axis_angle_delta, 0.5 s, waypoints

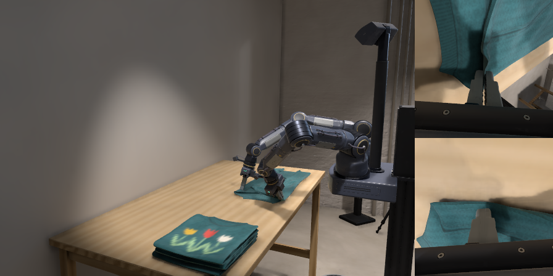R 627 123 20, 22 18 -96, 16 -98 -14, 0. L 382 200 29, -18 -58 -79, -22 -76 61, 3. Base. Camera -111 1884 604, 47 -87 -16, -88 -48 0

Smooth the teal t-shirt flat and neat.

right position: 0.0 0.0 0.0
left position: 0.0 -0.5 0.1; rotation: -0.74 -0.05 0.67 0.8; gripper: 2.1
base: 0.0 0.0 0.0
